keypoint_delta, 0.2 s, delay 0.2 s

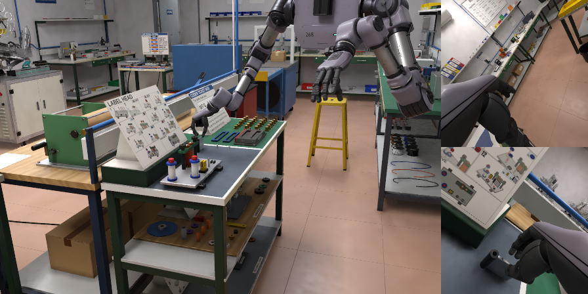R -114 539 1939, -6 100 2, -94 -6 33, 19, tips 15 30 125, 22 64 126, 5 64 125, -11 40 66, -27 38 60. L 315 228 1191, 2 98 -21, 76 12 64, 96, tips 15 12 123, 26 -105 124, 5 -106 125, -16 -106 122, -40 -102 103. Base. Camera 1424, -1 30 95, 100 2 0

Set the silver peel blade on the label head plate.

R501526499504500500496499503t500500500i500500500m500500500r500500500l500500500 L500500500 B500500500
